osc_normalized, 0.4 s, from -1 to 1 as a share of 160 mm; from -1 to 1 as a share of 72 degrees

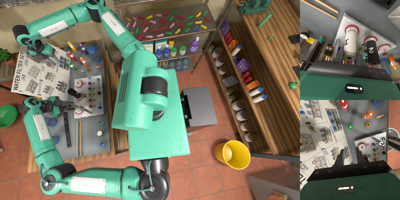R 628 -439 1127, 0 -1 -100, -100 6 0, 35. L 548 -161 1037, -46 -20 -87, 39 -92 1, 37. Base. Camera 73 113 1836, -2 -31 -95, -99 10 -1

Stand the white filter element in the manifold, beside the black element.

[0.000, 0.000, 0.000, 0.000, 0.000, 0.000, 0.37, 0.001, 0.003, -0.025, 0.000, 0.000, 0.000, 0.38, 0.000, 0.000, 0.000]
